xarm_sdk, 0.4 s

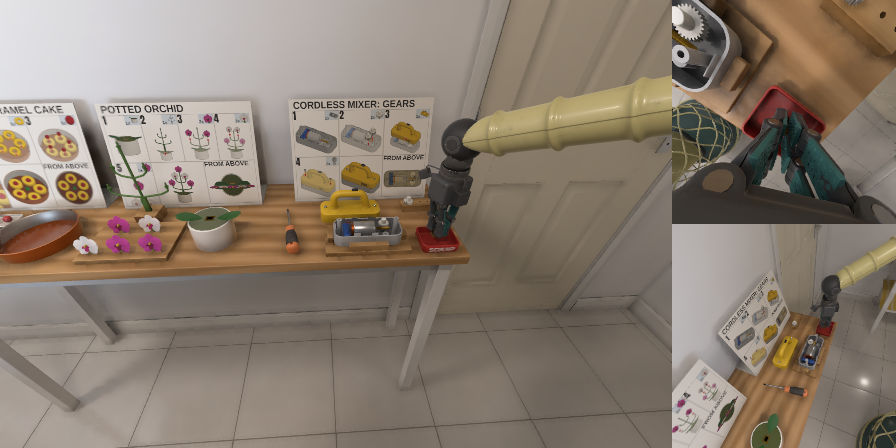R 757 -157 53, 0 1 -100, 55 -84 -1, 6. Camera 136 13 515, 78 12 -61, 16 -99 0
arm.set_servo_cartesian([757.3, -156.8, 52.5, -179.6, -0.4, 33.0])
arm.set_gripper_position(43)

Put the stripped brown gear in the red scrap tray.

arm.set_servo_cartesian([756.7, -157.3, 49.0, -179.6, -0.5, 33.0])
arm.set_gripper_position(228)
